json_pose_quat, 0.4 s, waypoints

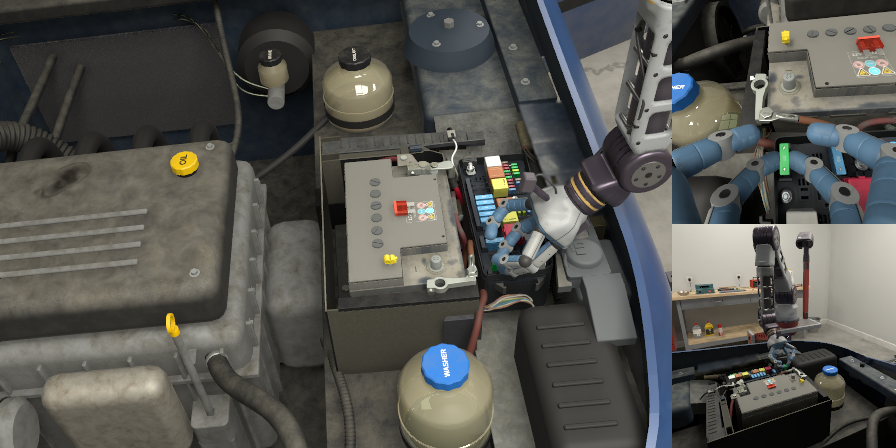R 735 -220 2, 74 4 -67, -1 -100 -7, 38, tips 18 -27 131, 18 27 131, -18 9 146, -18 -9 146. Camera 923 535 889, 5 -70 -72, -99 4 -11
{"arm": {"position": [0.735, -0.220, 0.002], "rotation": [0.031, -0.913, 0.020, -0.406], "gripper": 0.038, "thumb": [0.018, -0.027, 0.131], "index": [0.018, 0.027, 0.131], "middle": [-0.018, 0.009, 0.146], "ring": [-0.018, -0.009, 0.146]}}

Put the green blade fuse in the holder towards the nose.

{"arm": {"position": [0.731, -0.222, 0.002], "rotation": [0.032, -0.915, 0.017, -0.401], "index": [0.018, 0.026, 0.131], "middle": [-0.018, -0.010, 0.137], "ring": [-0.018, 0.010, 0.137]}}
